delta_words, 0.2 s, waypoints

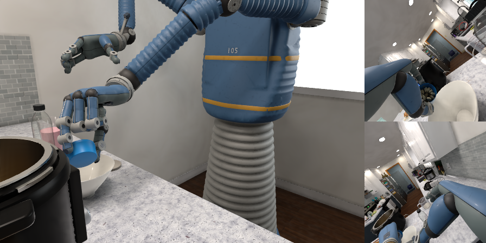R -352 32 1016, 18 46 -87, -98 -2 -22, 154, tips 26 -17 196, 37 167 199, 7 168 200, -22 168 194. L -257 242 611, 1 79 -61, 39 56 73, 44, tips 26 -25 198, 26 -118 200, 11 -72 101, -19 -69 90. Camera 1306, 0 27 96, 100 0 0

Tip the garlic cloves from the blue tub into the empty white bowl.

R down 1 tipaway 0 L left 6 down 1 away 3 tipnear 7 cw 6 tipright 8 close 16t501487499i502514498m500501501r500500500
